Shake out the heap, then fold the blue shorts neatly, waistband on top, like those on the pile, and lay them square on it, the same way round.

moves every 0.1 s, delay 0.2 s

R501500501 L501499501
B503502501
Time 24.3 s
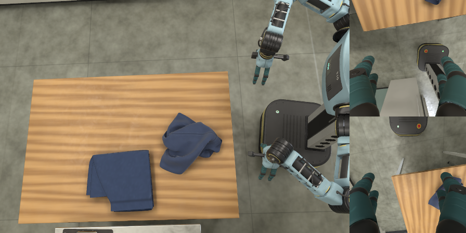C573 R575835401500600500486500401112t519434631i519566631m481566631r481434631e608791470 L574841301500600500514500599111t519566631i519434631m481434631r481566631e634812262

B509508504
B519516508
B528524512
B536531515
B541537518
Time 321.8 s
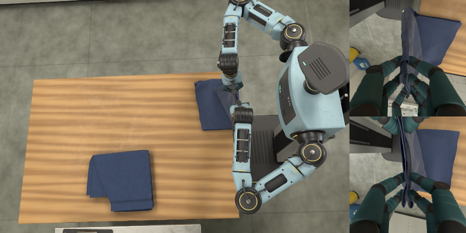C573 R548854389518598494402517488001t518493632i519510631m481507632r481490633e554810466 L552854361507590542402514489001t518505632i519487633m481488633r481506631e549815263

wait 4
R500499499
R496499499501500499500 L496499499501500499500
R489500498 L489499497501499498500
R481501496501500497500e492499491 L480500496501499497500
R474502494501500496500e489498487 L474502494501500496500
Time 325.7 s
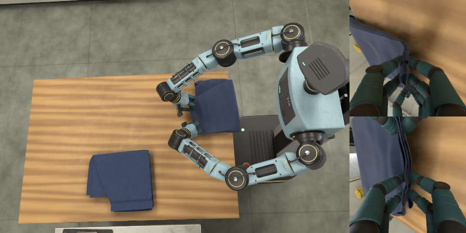C573 R500895381550586499414550490001t518493632i519510631m481507632r481490633e538825415 L505895354537580548412546490001t518505632i519487633m481488633r481506631e546832285

R503499502
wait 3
Rt500519490m500474485r500529483 Lt500482490m500530483
Rt500510493i500484491m500484490r500519489 Lt500492494i500521489m500520489r500487492
Rt500493498i500502498m500505497r500498496 Lt500509499i500501496m500500496r500507499
Rt500481499i500516500m500519499r500484498 Lt501521500i500486498m500486498r500521501
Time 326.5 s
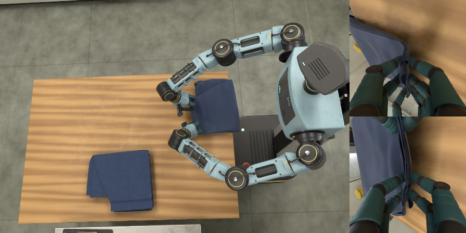C573 R500895382550586499414550490001t518493632i519510631m481507632r481490633e538825416 L505894354537580548412546490001t518505632i519487633m481488633r481506631e546832285

Rt500480500i500519501m500521500r500481499 Lt501522500i500483499m500483499r500523501
Rt500485500i500517501m500518500r500483500 Lt500516500i500484500m500484500
Rt500494500i500507500m500508500r500492500 Lt500506500i500493500m500493500r500508500
Rt500499500m500502500r500498500 Lt500501500r500502500
Lt500499500
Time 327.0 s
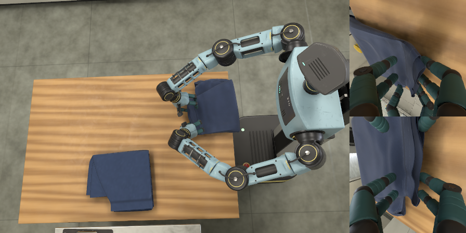C573 R500895382550586499414550490040t518472631i519528631m481528631r481472631e538825416 L505894354537580548412546490039t519529631i519473631m481472631r481528631e546832285

Rm500499500
Lr500499500
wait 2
R499499500 L498500500
R495499499 L494500499
R490499498500500503500 L488500498499500503500
R486500497499500507500 L484500497499500506500
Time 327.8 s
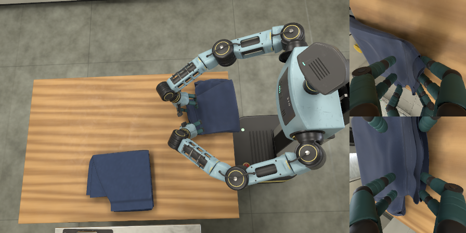C573 R500895382550586499414550490041t518472631i519528631m481528631r481472631e538825416 L504895354537580548412546490040t519528631i519472631m481472631r481528631e546832285

R484500497499500509500 L482500496498500509500
R483499498498500511500 L482499496498500510500
R484497498498500511500 L483498497498500511500
R485496497498500511500 L484496497498500511500e497492498
R486494498498500511500 L485494498498500511500
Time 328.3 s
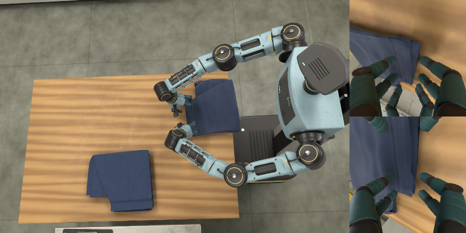C573 R492895381542591498410541489040t518472631i519528631m481528631r481472631e538824409 L497895353529584546408538489040t519528631i519472631m481472631r481528631e544831288

R487492498498500511500 L487492497498500511500
R489490499498500511500e496492520 L489490497498499511500
R491488499497500511500 L491488498498500511500
R494487499497500511500 L493487499497500511500
R496485499497500510500 L495486500498500510500
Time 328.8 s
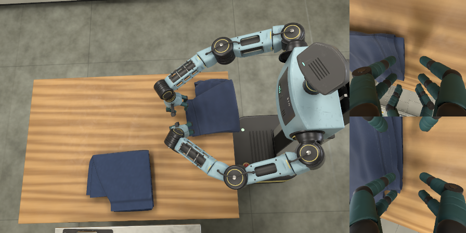C573 R486893380528596496405528489040t518472631i519528631m481528631r481472631e537822416 L490893352516588544404524489040t519528631i519472631m481472631r481528631e544828285

R498482500497500510500 L497483500498500510500
R499480500497500510500 L498481499498500510500
R499480500498500510500 L499479499498500510500
R499479500498500509500 L499479500498500509500
R500479500498500509500 L499478500499500509500
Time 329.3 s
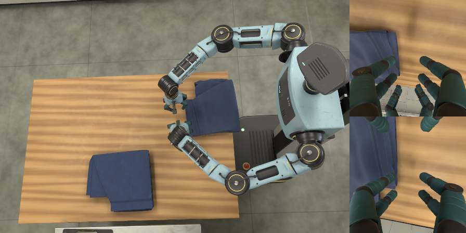C573 R483886379511599493401510488040t518472631i519528631m481528631r481472631e537818429 L487886352501591541401507488040t519528631i519472631m481472631r481528631e544825279

R501479500498500508500 L500479500499500508500
R501482500499500506500 L501482500499500507500
R501486500499500504500 L501487500
L501493500
L501497500500500501500
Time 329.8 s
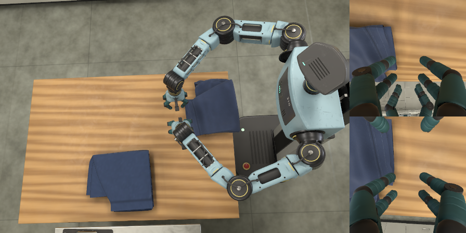C573 R482877379499600491401498488040t518472631i519528631m481528631r481472631e538815437 L486877352490591540401494488040t519528631i519472631m481472631r481528631e545821274

hold
hold
L502499500
hold
hold
hold
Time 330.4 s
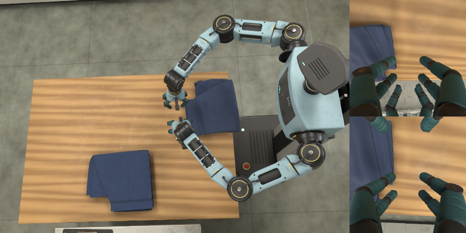C573 R482876379498600491401497488040t518472631i519528631m481528631r481472631e538814438 L486876352488591540401493488040t519528631i519472631m481472631r481528631e545820273

hold
hold
R500499500
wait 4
R502500500 B494498501
B483493502
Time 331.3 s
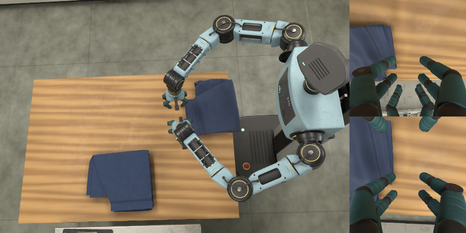C573 R482876379498600491401497488040t518472631i519528631m481528631r481472631e538814437 L486876352488591540401493488040t519528631i519472631m481472631r481528631e545820273

B471488504
B461484506
B452481507
B446479508
B442477509
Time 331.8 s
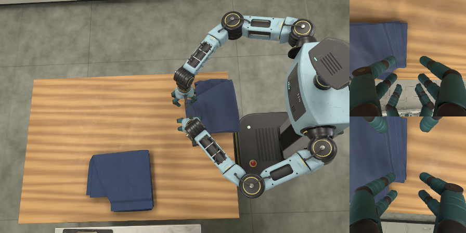C573 R495876383498600491401497486040t518472631i519528631m481528631r481472631e548814442 L500876355488591540401493486040t519528631i519472631m481472631r481528631e557820277

B440476509
B440476508
B444477508
B450480508
B458483506
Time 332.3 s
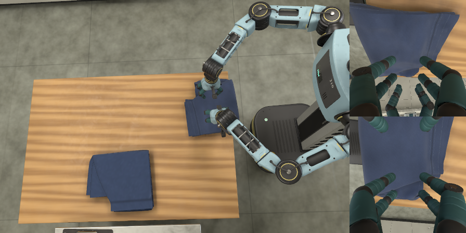C573 R526876392498600491401497483040t518472631i519528631m481528631r481472631e576814452 L531876365487591539402493483040t519528631i519472631m481472631r481528631e590820288

B468487504
L499501499 B479492503
B490497502
hold
hold
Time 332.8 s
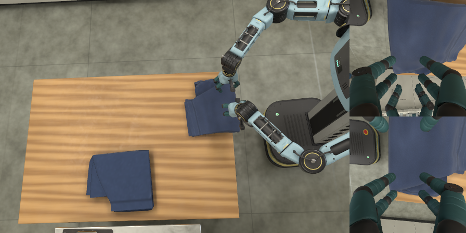C573 R543876399498600490402497481040t518472631i519528631m481528631r481472631e594814459 L549876371486591539402493481040t519528631i519472631m481472631r481528631e611821297

hold
hold
hold
hold
hold
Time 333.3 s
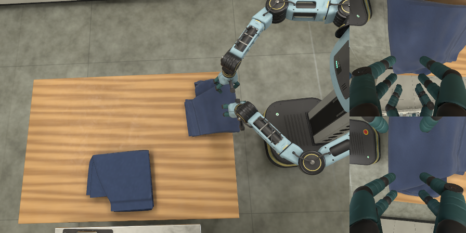C573 R542877398499600491402497481040t518472631i519528631m481528631r481472631e595814460 L549876371486591539402493482040t519528631i519472631m481472631r481528631e612820296

hold
R506500501499500503500t500489500i500511500m500511500r500489500 L506500498499500503500t500510500i500489500m500490500r500511500
R513500503499500507500t500485500i500515500m500515500r500485500 L512500496497499507500t500517500i500483500m500483500r500518500
R521500506498500513500m500513500 L519501493495499512500i500484500r500516500
R527501506497501516500 L524502492494498515500
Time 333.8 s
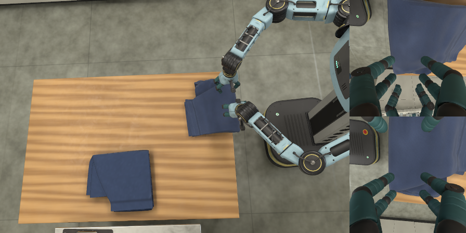C573 R543877398497599490402495481051t518466631i519533631m481533631r481467631e595814460 L549876370484591538402491481049t519533631i519467631m481467631r481533631e612820296

R529503507496501518500 L527504491494498517500
R530505506495500519500 L527506492494498517500
R528507506495500519500 L526508492494499518500t500501500
R526508506496500519500 L523509493493499518500
R524509507496500519500 L522510494493499518500
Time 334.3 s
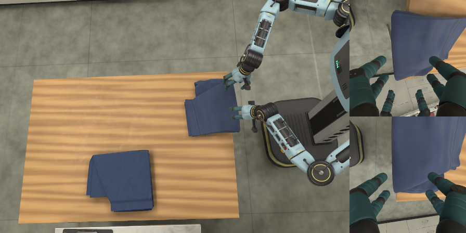C573 R552878400475596487405473483070t518457631i519543631m481543631r481457631e600815475 L557878367465588531407470480074t519545631i519455631m481455631r481545631e619820286

R521509507496500519500 L520511496493498518500
R519510507496500519500e514511516 L518511497494498518500
R516510507496501519500e513512513 L515512498493498518500
R513511507495501519500e513513511 L513513499493498519500
R511513506495500519500 L512515500493498519500
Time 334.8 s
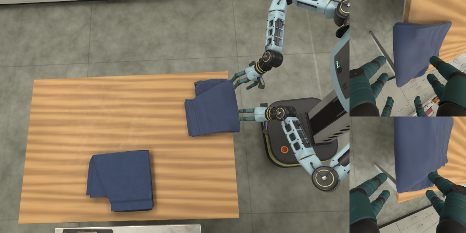C573 R562882403446582482419444485070t518457631i519543631m481543631r481457631e607819485 L566882363440577522420442482075t519546631i519454631m481455631r481545631e625825281

R510515506496500520500 L511517501494498519500
R509517507496500520500 L511519501494498519500
R508519507496500520500 L510521501493498519500
R508522507496500520500 L510523501493498519500
R508524506496500520500 L509525502493498519500
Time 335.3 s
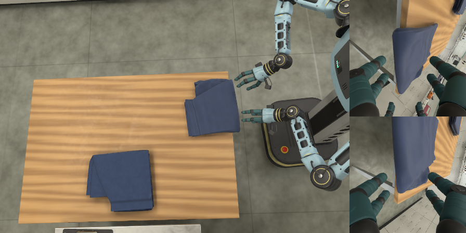C573 R565887405427565479435424489070t518457631i519543631m481543631r481457631e613826488 L570889363422561515437423486075t519546631i519454631m481455631r481545631e629835283

R507526506496501520500 L508528503493498518500
R506527506496501520500e509526489 L507529504493498518500e502525525
R505527506496500520500e508525486 L506529504494498518500
R504523505496500517500 L505524504495499515500
R503517503497500512500 L504518504496499511500
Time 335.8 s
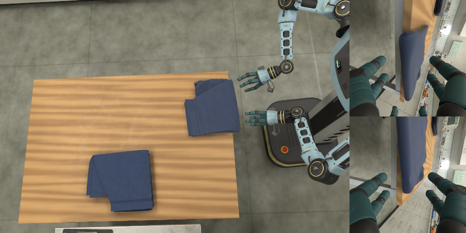C573 R567898408410538478462408494070t518457631i519543631m481543631r481457631e619837487 L573900364407536506464407493075t519546631i519454631m481455631r481545631e631846291

R503509501498500507500 L503510502
R502504500 L502505501499500503500
L501501500
hold
hold
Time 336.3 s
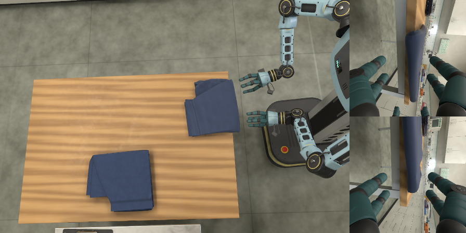C573 R568903409406524476476403497070t518457631i519543631m481543631r481457631e621843483 L574906365403524504476403497075t519546631i519454631m481455631r481545631e632852298

R497500499501502500500 L495500499
R493500498501504500500 L490500498
R490501498502505499500 L486499497500500499500
R489500497501505499500 L485499497
R489500497501505499500 L485499497
R489500497501506500500 L485499497
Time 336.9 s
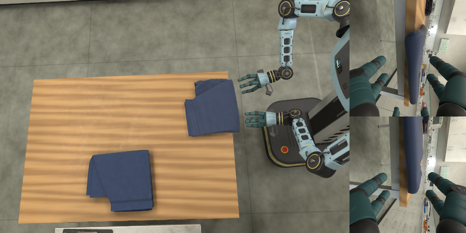C573 R567903409405524479476403497070t518457631i519543631m481543631r481457631e620844481 L571906365403524505476403497075t519546631i519454631m481455631r481545631e632851299

R489499497501506500500 L485499497
R489500497502506500500 L485499497500500499500
R488499497502506500500 L485500497
R487499497501506499500 L485499498499500499500
R487499498e493499491 L484498498
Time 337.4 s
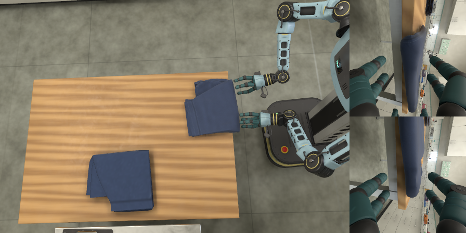C573 R561904408404525488475403497070t518457631i519543631m481543631r481457631e619846477 L564906363403525505475403497075t519546631i519454631m481455631r481545631e630850299

R487499498 L483497498
R488498499 L485497498
R490497499 L487495498
R493495499 L492493499
R496493499 L495490499
